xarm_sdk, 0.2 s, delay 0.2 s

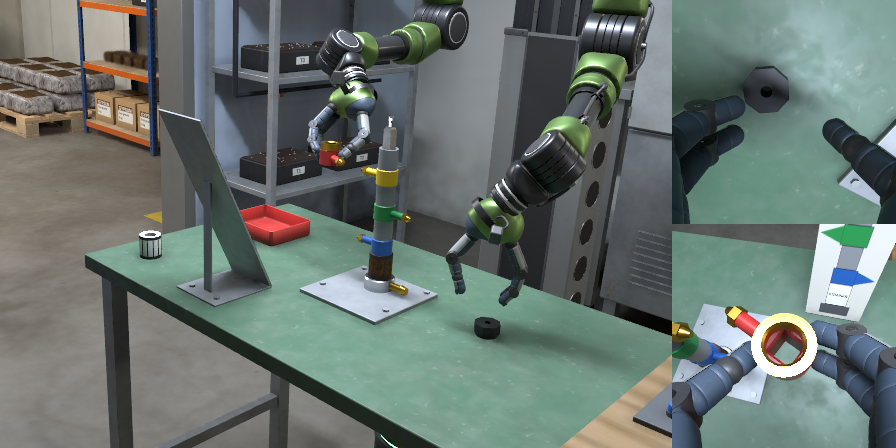R 525 -103 233, 66 20 -72, 29 -96 0, 31, tips 0 -23 145, 12 25 146, -12 25 147. L 526 248 73, 8 -1 -100, 47 -88 5, 54, tips 0 36 145, 12 -35 146, -12 -36 146. Base. Camera 1544 848 563, -70 -64 -32, -69 73 5
right.set_servo_cartesian([525.2, -102.7, 232.9, -179.9, -44.0, 16.8])
right.set_gripper_position(211)
right.move_thumb(0.0, -23.3, 144.6)
right.move_index(11.5, 24.6, 146.4)
right.move_middle(-11.5, 25.5, 146.5)
left.set_servo_cartesian([526.0, 248.2, 73.1, 177.3, -3.7, 28.1])
left.set_gripper_position(366)
left.move_thumb(0.0, 36.1, 144.8)
left.move_index(11.5, -34.7, 146.0)
left.move_middle(-11.5, -35.7, 146.5)
base.move(0.0, 0.0, 0.0)

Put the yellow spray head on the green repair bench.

right.set_servo_cartesian([524.2, -129.1, 122.2, -179.8, -43.9, 10.7])
right.set_gripper_position(110)
right.move_thumb(0.0, -12.6, 141.6)
right.move_index(11.5, 16.0, 144.2)
right.move_middle(-11.5, 14.5, 143.5)
left.set_servo_cartesian([514.6, 204.4, 119.8, 172.9, -13.5, 12.0])
left.set_gripper_position(378)
left.move_thumb(0.0, 37.0, 145.8)
left.move_index(11.5, -36.0, 147.0)
left.move_middle(-11.5, -36.2, 146.5)
base.move(0.2, 0.0, 0.0)
